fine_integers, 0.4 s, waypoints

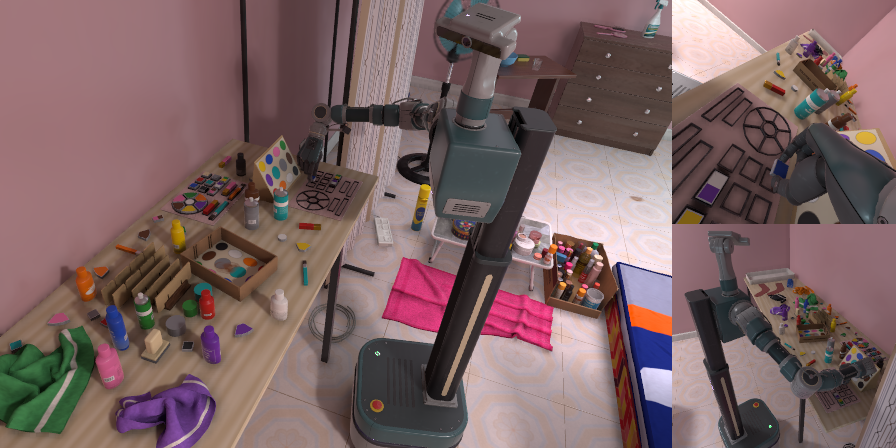R 446 -415 51, -1 1 -100, 27 96 0, 10, tips 15 29 124, 15 64 125, 7 45 65, -10 42 58, -22 41 53. Base. Camera 325 1058 988, 1 -79 -61, -99 -8 9
44619,-41513,5087,-4311,-31040,-79,1031,1481,2884,12415,1516,6379,12490,680,4451,6454,-1041,4197,5759,-2177,4144,5254,0,0,0

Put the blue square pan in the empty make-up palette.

44524,-42592,3506,-4280,-31040,-3,0,1600,3449,12267,1604,5738,12319,675,4410,6507,-1064,4220,5730,-2112,4101,5290,-1,1,-1
